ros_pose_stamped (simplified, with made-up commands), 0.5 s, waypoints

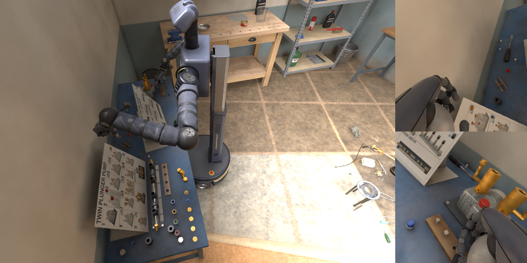R 370 -330 836, -9 20 -98, 72 69 7, 0, tips 18 35 106, 18 56 108, 6 44 67, -10 41 59, -21 41 54. L 419 460 1153, 0 0 -100, -88 48 0, 23, tips 17 -21 106, 16 -73 108, 6 -44 74, -10 -40 66, -21 -39 60. Base. Camera -46 1007 1860, 6 -63 -77, -100 -5 -4
right_pose: {position: {x: 0.3701, y: -0.3299, z: 0.8362}, orientation: {x: -0.388, y: -0.915, z: -0.074, w: 0.082}}
right_gripper: {position: 0.0000}
right_thumb: {thumb_x: 0.0176, thumb_y: 0.0353, thumb_z: 0.1057}
right_index: {index_x: 0.0185, index_y: 0.0565, index_z: 0.1080}
right_middle: {middle_x: 0.0064, middle_y: 0.0435, middle_z: 0.0665}
right_ring: {ring_x: -0.0097, ring_y: 0.0413, ring_z: 0.0590}
right_little: {little_x: -0.0213, little_y: 0.0407, little_z: 0.0535}
left_pose: {position: {x: 0.4193, y: 0.4596, z: 1.1534}, orientation: {x: -0.512, y: 0.859, z: -0.002, w: 0.001}}
left_gripper: {position: 0.0228}
left_thumb: {thumb_x: 0.0168, thumb_y: -0.0206, thumb_z: 0.1063}
left_index: {index_x: 0.0164, index_y: -0.0732, index_z: 0.1079}
left_middle: {middle_x: 0.0064, middle_y: -0.0437, middle_z: 0.0738}
left_ring: {ring_x: -0.0098, ring_y: -0.0404, ring_z: 0.0660}
left_little: {little_x: -0.0211, little_y: -0.0388, little_z: 0.0599}
base: {forward: 0.0000, left: 0.0000, turn_left: 0.000}

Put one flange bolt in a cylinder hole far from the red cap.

right_pose: {position: {x: 0.3841, y: -0.3214, z: 0.9139}, orientation: {x: -0.272, y: -0.956, z: -0.064, w: 0.089}}
right_thumb: {thumb_x: 0.0179, thumb_y: 0.0380, thumb_z: 0.1051}
right_index: {index_x: 0.0190, index_y: 0.0530, index_z: 0.1063}
right_middle: {middle_x: 0.0064, middle_y: 0.0435, middle_z: 0.0664}
right_ring: {ring_x: -0.0098, ring_y: 0.0415, ring_z: 0.0594}
right_little: {little_x: -0.0209, little_y: 0.0407, little_z: 0.0535}
left_pose: {position: {x: 0.4193, y: 0.4598, z: 1.1533}, orientation: {x: -0.512, y: 0.859, z: -0.002, w: 0.001}}
left_gripper: {position: 0.0229}
left_thumb: {thumb_x: 0.0169, thumb_y: -0.0207, thumb_z: 0.1063}
left_index: {index_x: 0.0163, index_y: -0.0727, index_z: 0.1076}
left_ring: {ring_x: -0.0098, ring_y: -0.0404, ring_z: 0.0657}
left_little: {little_x: -0.0209, little_y: -0.0387, little_z: 0.0599}
